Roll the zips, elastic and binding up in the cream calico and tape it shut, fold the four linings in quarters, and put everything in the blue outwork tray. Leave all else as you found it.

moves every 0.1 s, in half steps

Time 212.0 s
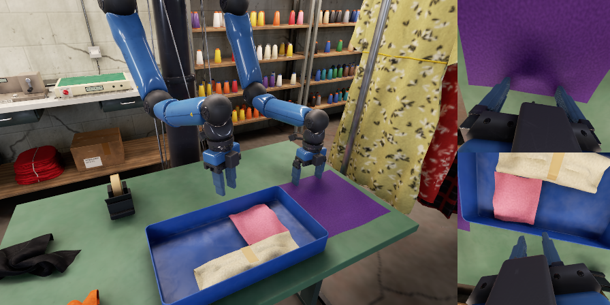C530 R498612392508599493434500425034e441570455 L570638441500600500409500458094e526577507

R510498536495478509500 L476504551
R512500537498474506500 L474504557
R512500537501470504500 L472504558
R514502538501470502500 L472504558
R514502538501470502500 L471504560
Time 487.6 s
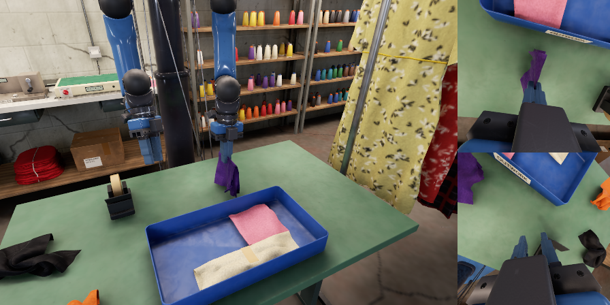C530 R444600410515593467464474410030e406581495 L497609428495599484410489457003e497571514

L518440480489500516500
L521442479489500516500
L523452478489502516500
L524462476491502516500
L520474475493500517500
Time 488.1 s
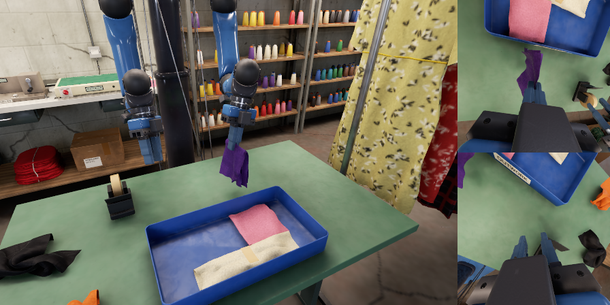C530 R444600410515593467464474410030e406581495 L503595422481595475413472460003e503568510

L520486475493500517500
L520492475492500519500
L520492475494500519500
L519492472494502519500
L519494472495502517500
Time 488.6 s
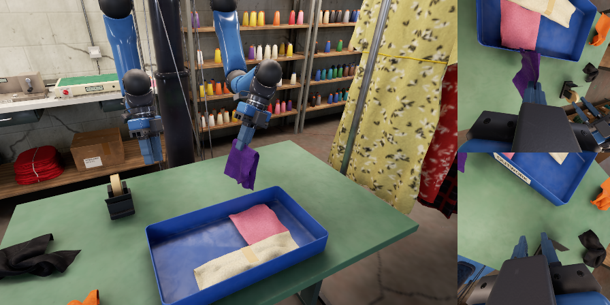C530 R444600410515593467464474410030e406581495 L509592415464588470419455462003e510564506

L512496483495500511500
hold
L499500502
hold
hold
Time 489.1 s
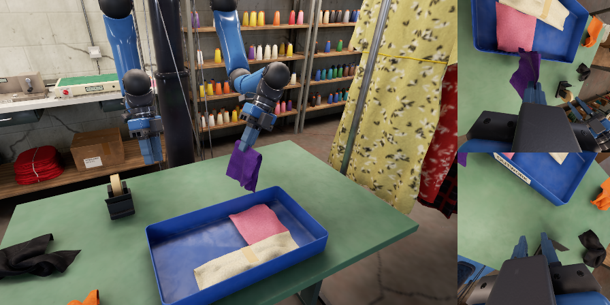C530 R444600410515593467464474410030e406581495 L510592412460586468421450463003e511563505

hold
hold
hold
hold
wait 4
B501498500
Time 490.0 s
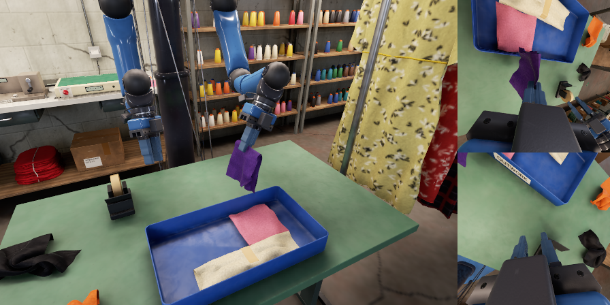C530 R444600410515593467464474410030e406581495 L510592412460586468421450463003e511563505

B505490500
B510479500
B516467500
R492504491501500498500 B521458500
B525450500
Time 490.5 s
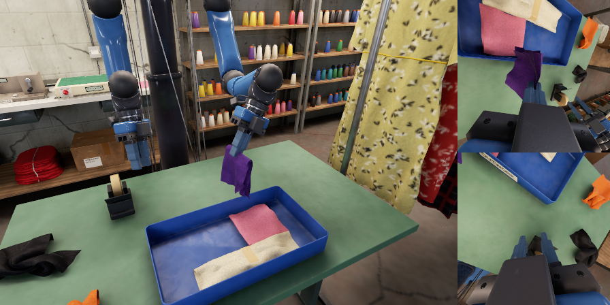C530 R435599399515593466464473411030e397581483 L502592402460586468422450464003e502563494

R495504494 B526446500
B527444500
B527446500
B525449500
B522454500
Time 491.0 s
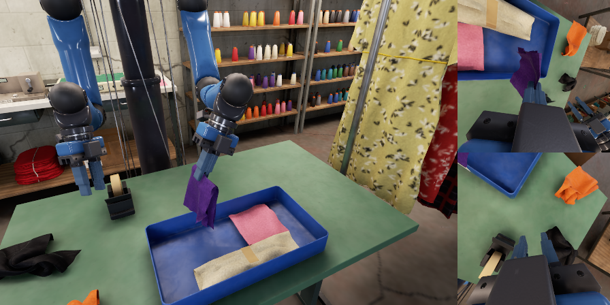C530 R413600372516593467464474411030e376582457 L480592375460586468421450463003e481563467

B519461500
B515471500
B509482500
L507496506499500502500
hold
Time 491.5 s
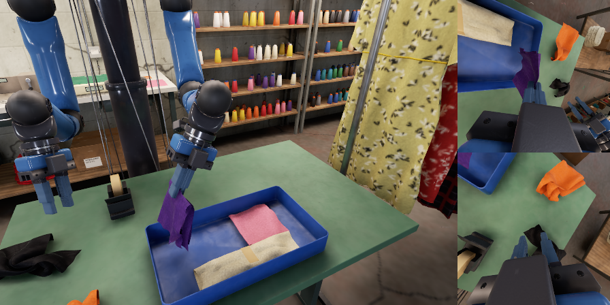C530 R403600359516593467464475410030e366582445 L469593362460586469421450463003e471563455

hold
hold
hold
hold
hold
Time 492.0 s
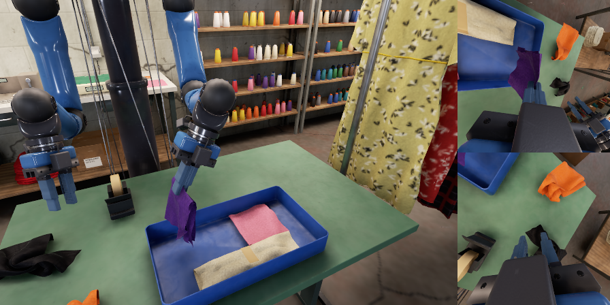C530 R404600361516593467464474411030e366582446 L470592363460586468422450463003e472562456

hold
hold
hold
hold
hold
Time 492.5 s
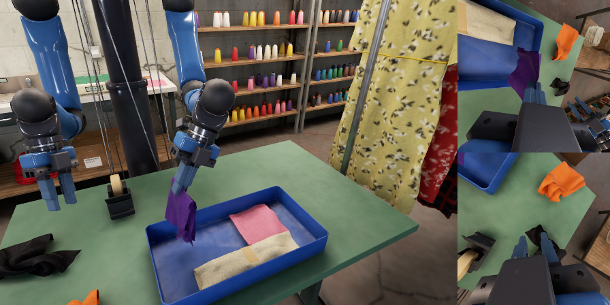C530 R404600361516593466464474411030e366582446 L471592363460586468422450463003e472562456

hold
hold
hold
hold
hold
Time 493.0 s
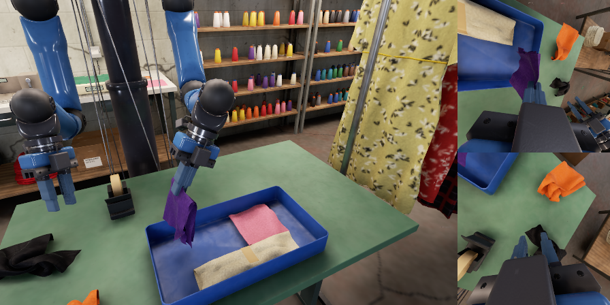C530 R404600361516593467464474411030e366582446 L470592363460586468422450463003e472562456

hold
hold
hold
hold
hold
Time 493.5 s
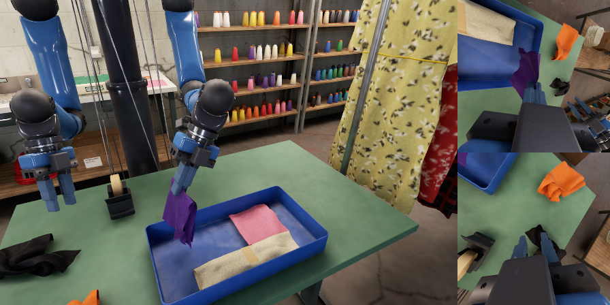C530 R404600361516593467464474411030e366582446 L470592363460586468422450463003e472562456

hold
hold
hold
L500524500499500504500
L502546501497502510500
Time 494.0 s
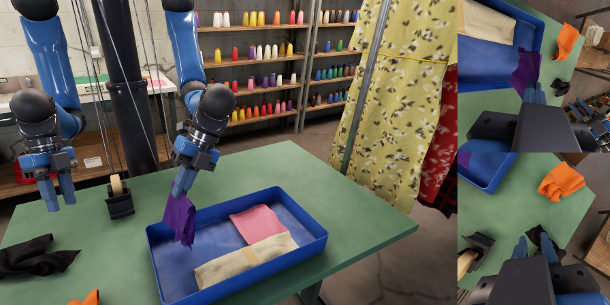C530 R404600361516593467464474411030e366582446 L470596363458585468423448464003e472563456

L503552503497502511500
L505548504495500511500
L505544504496500507500
L508540502496500505500
L509538505499500504500
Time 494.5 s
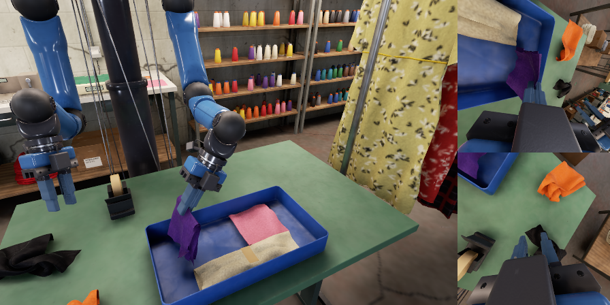C530 R404600361516593467464474411030e366582446 L472608364451580466427441466003e473565459

L510536507499500504500
L519532508
L524528511499500502500
L529524513499500504500
L529526515
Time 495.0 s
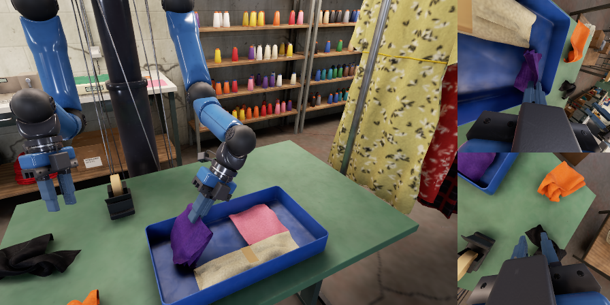C530 R404600361516593467464474411030e366582446 L478617366449578465429438467003e476565460

L527526514498498501500
L524526511
L522524511
L520524510498500499500
L518524510
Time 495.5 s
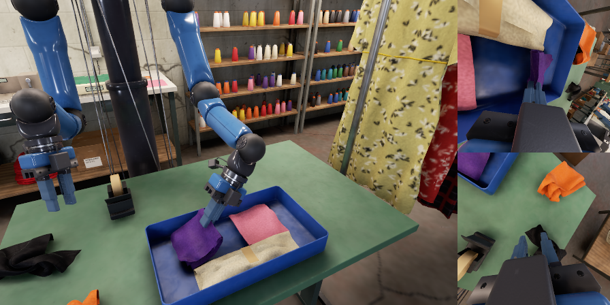C530 R404600361516593467464474411030e366582446 L484624370449578463429438467003e479565462

L518524510499498502500
L519522508
L519520508498500501500
L517518507
L517518507
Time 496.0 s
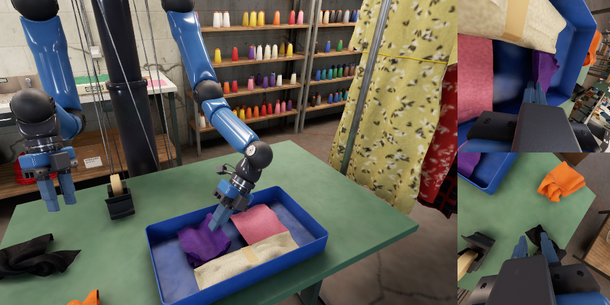C530 R404600361516593467464474411030e366582446 L489630372448576462430436468003e482564461

L514516508499500502500
L512514508
L507508504
hold
L500500500
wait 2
